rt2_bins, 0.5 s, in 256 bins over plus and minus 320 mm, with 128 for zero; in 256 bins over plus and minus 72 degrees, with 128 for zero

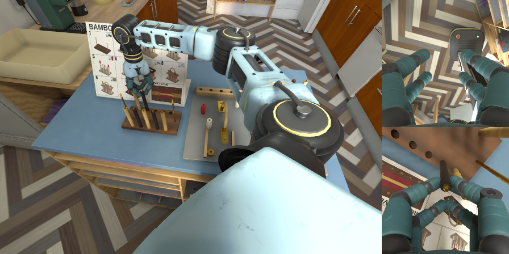R 569 -324 115, 3 5 -100, 45 89 6, 7, tips 18 -11 130, 19 12 131, -19 5 128, -19 -4 128. L 343 279 370, 0 0 -100, 0 -100 0, 40, tips 19 28 131, 19 -28 131, -19 -28 131, -19 28 131. Base. Head -51 54. Camera 100 -56 567, 37 -45 -81, -77 -63 0

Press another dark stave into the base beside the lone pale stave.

0 128 128 123 128 128 128 255 128 128 128 128 128 128 128 128 128 128 128 128 128 128 128 128 128 128 163 128 128 128 128 128 128 128 128 128 128 128 128 128 128 128 128 128
